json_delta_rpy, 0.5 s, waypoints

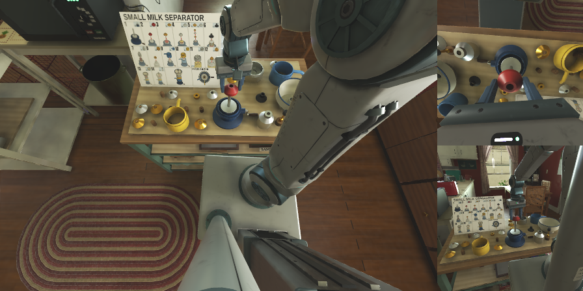R 397 128 209, 0 -1 -100, -19 98 -1, 55. Base. Head 3 69. Camera -21 153 678, 36 2 -93, 5 -100 0

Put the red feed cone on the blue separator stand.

{"arm": {"position": {"x": -2.3, "y": 1.3, "z": -76.0}, "grip": 0.45}}
